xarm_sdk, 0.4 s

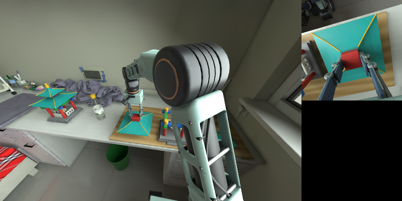R 442 309 130, -1 -1 -100, -2 100 -1, 45. Base. Camera 7 149 589, 79 12 -60, 15 -99 0
arm.set_servo_cartesian([442.0, 309.4, 129.5, -179.7, -0.5, -179.0])
arm.set_gripper_position(279)
base.move(0.0, 0.0, 0.0)

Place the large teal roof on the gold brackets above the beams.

arm.set_servo_cartesian([443.5, 279.1, 222.6, -179.7, -0.4, -179.1])
arm.set_gripper_position(220)
base.move(-0.1, 0.2, 0.0)
